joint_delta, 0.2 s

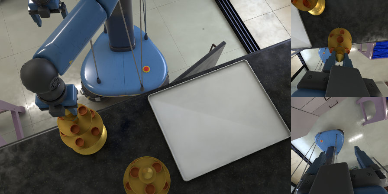R joints 2 -30 140 0 -109 -2, 239 -220 195, 0 0 -100, 0 -100 0, 94. L joints -32 61 34 0 -96 32, 636 -127 308, 0 0 -100, 1 -100 0, 27. Torso joints 835. Base. Camera 910 74 1062, -37 3 -93, 8 100 0

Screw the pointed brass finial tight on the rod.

R502502498500499498500 L501512476499512224495 B500500500
